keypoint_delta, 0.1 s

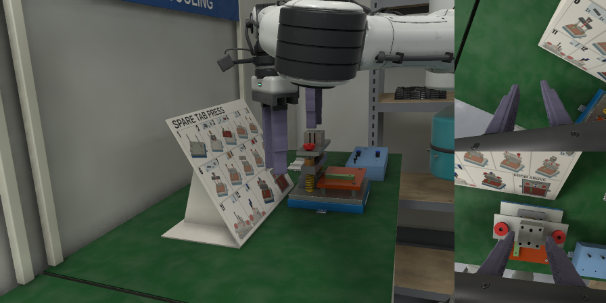R 219 163 1038, -1 100 0, 41 0 91, 56. L 80 193 730, 0 100 0, -20 0 98, 39. Base. Camera 370, -1 22 98, 100 6 0

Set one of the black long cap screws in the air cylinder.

R502500502501499499498499500 L500500500500500500501500500 B500500500
